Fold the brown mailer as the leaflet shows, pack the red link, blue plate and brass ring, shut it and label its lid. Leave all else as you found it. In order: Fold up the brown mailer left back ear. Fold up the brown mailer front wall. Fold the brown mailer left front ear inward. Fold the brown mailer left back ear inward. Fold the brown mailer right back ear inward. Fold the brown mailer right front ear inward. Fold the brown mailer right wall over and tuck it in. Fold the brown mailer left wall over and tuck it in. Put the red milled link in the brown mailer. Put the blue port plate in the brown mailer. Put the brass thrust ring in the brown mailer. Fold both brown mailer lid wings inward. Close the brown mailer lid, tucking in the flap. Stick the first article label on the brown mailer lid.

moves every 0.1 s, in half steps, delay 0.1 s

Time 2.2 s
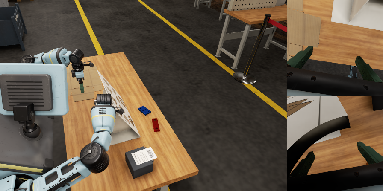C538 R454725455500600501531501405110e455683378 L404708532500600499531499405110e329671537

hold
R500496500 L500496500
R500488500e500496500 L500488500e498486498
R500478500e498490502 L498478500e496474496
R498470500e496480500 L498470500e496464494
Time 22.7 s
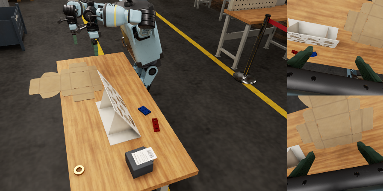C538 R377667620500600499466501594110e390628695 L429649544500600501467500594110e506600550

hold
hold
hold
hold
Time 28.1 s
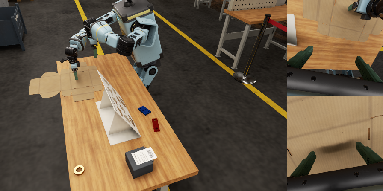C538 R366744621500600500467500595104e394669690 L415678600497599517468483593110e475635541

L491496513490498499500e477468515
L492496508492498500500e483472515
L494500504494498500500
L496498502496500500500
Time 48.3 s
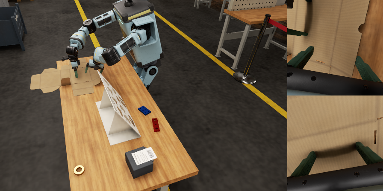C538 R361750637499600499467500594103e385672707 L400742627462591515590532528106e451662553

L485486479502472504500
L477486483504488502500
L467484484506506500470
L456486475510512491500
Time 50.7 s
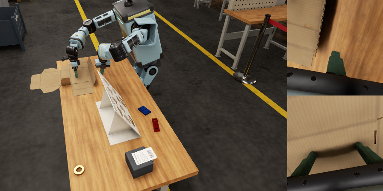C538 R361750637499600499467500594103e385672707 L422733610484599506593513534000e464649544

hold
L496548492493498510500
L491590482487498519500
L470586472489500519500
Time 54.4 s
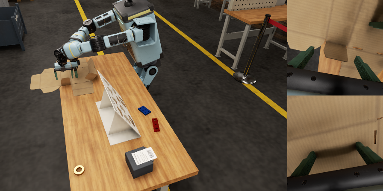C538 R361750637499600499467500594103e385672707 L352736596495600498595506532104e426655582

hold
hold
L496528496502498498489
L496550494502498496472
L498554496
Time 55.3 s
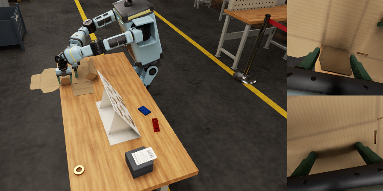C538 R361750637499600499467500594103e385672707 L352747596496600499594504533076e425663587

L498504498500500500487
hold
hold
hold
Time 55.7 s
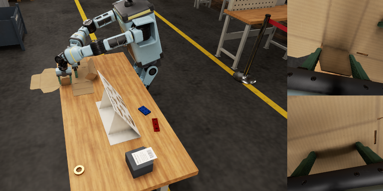C538 R361750637499600499467500594103e385672707 L352747596496600498594504533069e425663587

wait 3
L498500498495500512500
L502496498492500527500e519458441
L504494500490500533500
L506494500490500533500
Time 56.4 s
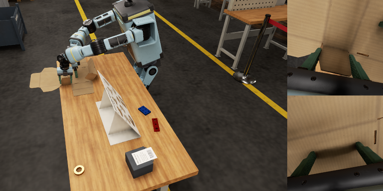C538 R361750637499600499467500594103e385672707 L353746596487599495594514532069e427659580

L508496500490500531500
L510496499490500531500e522488465
L510496501490500531500e522500467
L512498501490500531500
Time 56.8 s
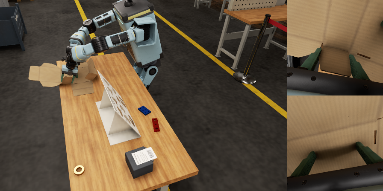C538 R361750637499600499467500594103e385672707 L355744597463592487587540529069e432652571

L512500501490500531500
L512502501490500529514
L514504503
L518504505502498494507
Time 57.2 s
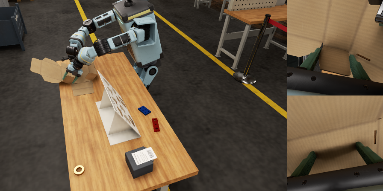C538 R361750637499600499467500594103e385672707 L357742598442579480575562525079e436654566

L518502505509500477500e494472504
L518498505512500467500e490464509
L520494505512500461500
L522496507512500459503
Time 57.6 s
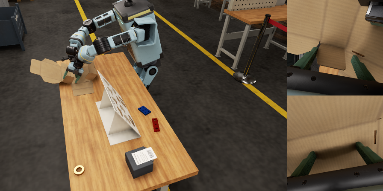C538 R361750637499600499467500594103e385672707 L360741599451585483581552528087e436650566

L523494509514500459500
L523492509514500459500
L525490509514500459500
L527492508514500459505
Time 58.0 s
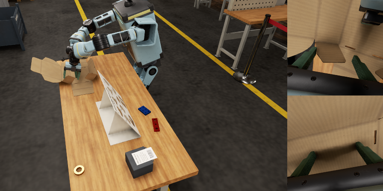C538 R361750637499600499467500594103e385672707 L364737600475596491591526532092e434646568

L529492510514502459500
L533488514516502459504
L537490514514502459500
L539492512514502459505
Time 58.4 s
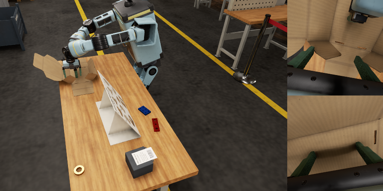C538 R361750637499600499467500594103e385672707 L368732602501600500595499533103e432647571

L545498511510508467500e493508510
L551504511507514476500e502500498
L551512511505514484500e505502490
L547516511505512486500e507504490
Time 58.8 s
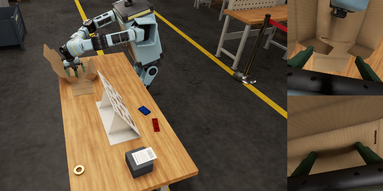C538 R361750637499600499467500594103e385672707 L377729604520598505594479527108e431647572

L541520512505508488500
L535524510
L522522507
hold
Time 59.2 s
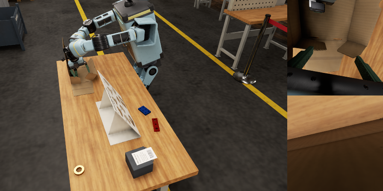C538 R361750637499600499467500594103e385672707 L385731606524597505594476522109e434647569

L512516503
hold
hold
L506516502500500498500
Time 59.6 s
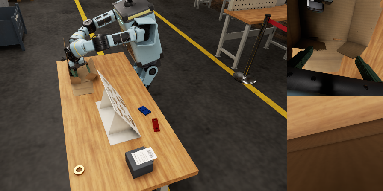C538 R361750637499600499467500594103e385672707 L385731606522597505595477522109e434647568

L500518500499500510486
L494516498500500508500
L488516499502500500477
L488518499
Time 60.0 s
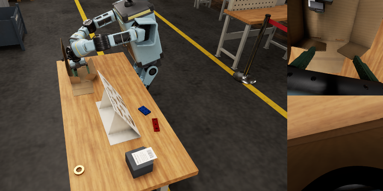C538 R361750637499600499467500594103e385672707 L384732605515599503596484523095e436646566

L488518499500500498487
L486520497500500502500
L486518497500502506488
L486522497499502512500
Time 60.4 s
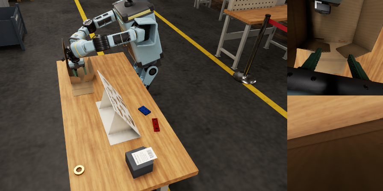C538 R361750637499600499467500594103e385672707 L382733605514599503596486524067e435647567

L488520499497500518496e506494494
L490524497497500520500e508492492
L492524496495500518496
L494526496495500518500
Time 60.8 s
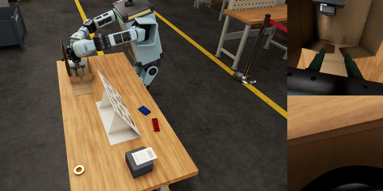C538 R361750637499600499467500594103e385672707 L379734605500600500597500524050e436645566

L494524498497500518500
L496532498499502510500
L500538498
L502540498
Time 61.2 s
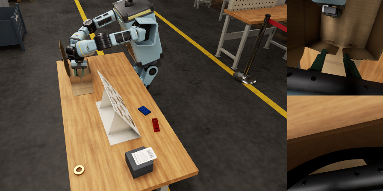C538 R361750637499600499467500594103e386672707 L378735605485599496596515523044e438643563

hold
L500540498502500494500
hold
hold
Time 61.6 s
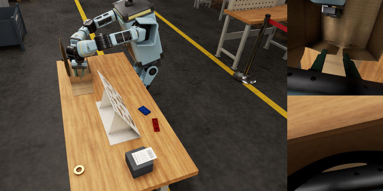C538 R361750637498600499467500594103e386672707 L378735605484599496596517523043e438643563

R506496508506502500473
R502454506500504500460
R490416503494506502460
R489410511488508501460
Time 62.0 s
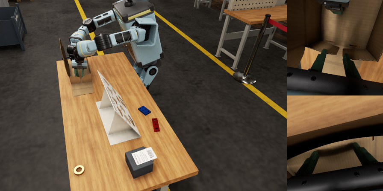C538 R362747638499600498468501595081e383670710 L378735605484599496596517523043e439643563

R486434541482510497466 L502540498
R480456569476512495466
R475474586472514496500
R471482586470514496488 L502540498
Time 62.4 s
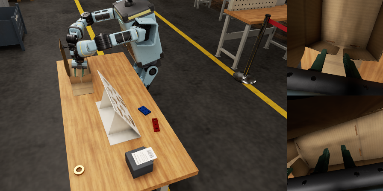C538 R360730647498599484475515596023e377662729 L378735605483599496596517523043e439643563

R463498580470514494500
R454510575469512490496
R448516571469512490500
R444518569469512490495
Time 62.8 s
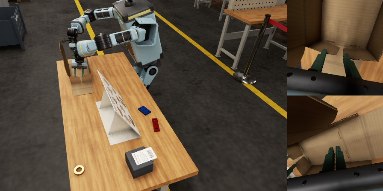C538 R352728665500592462486538591005e379664757 L378735605483599496596517523043e439643563

R437524560471510492500
R428534544478508493500
R423544519486506495500
R426552494492502494500
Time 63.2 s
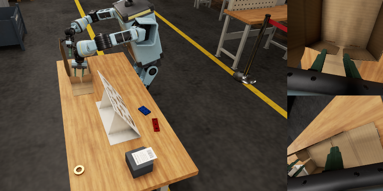C538 R339732678501582443496557582000e385671769 L378735605483599496596517523043e439643563

R460550466
R499542448502500502500
R534528464507500514500
R556512491511498523500e505478548
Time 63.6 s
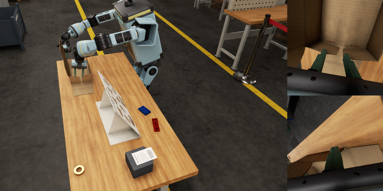C538 R331741673502580440498560580000e383677757 L378735605483599496596517523043e439643563

R562506498516496527500
R561510486520494527500
R549512473523492525500
R536512462527492522500
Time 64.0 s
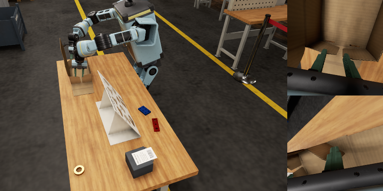C538 R344741671487585449485549586000e383672765 L378735605484599496596517523043e439643563

R525512452529494522500
R517510445531496520500
R506502440531494518500
R500502434533494514500
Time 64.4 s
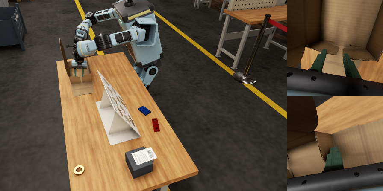C538 R351742662473590466474527593000e380671753 L378735605484599496596517523043e439643563

R488502437531496510500
R479502443527496508500
R488474467520496501500
R512434495511498489500
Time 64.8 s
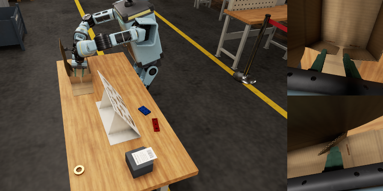C538 R350742650465593486469503595000e378669731 L378735605484599496596517523043e438643563

R538430528507500482500
R559458551507500480500
R572482564507500480500
R574492568505500480500
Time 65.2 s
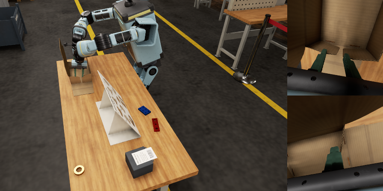C538 R358730654475597492468500595000e376661734 L378735605483599496596517523043e439643563

R576500570505500480500
R578502570507500480500
R576502572507500480500
R574504570507502480500
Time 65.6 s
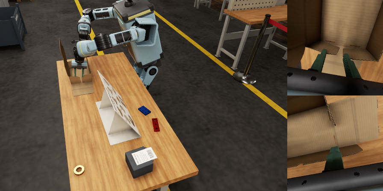C538 R375728670488599496468500595000e377661748 L378735605483599496596517523043e439643563

R562532560507502484500e511510543
R541566542503500490500
R497570518502500494500
R444552495
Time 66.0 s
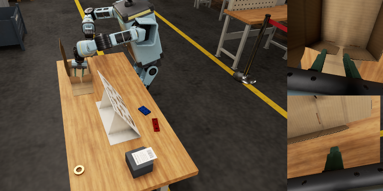C538 R389734683499600500468500595000e379664758 L378735605483599496596517523043e439643563

R412530475
R404516464
R427508446
R464504426
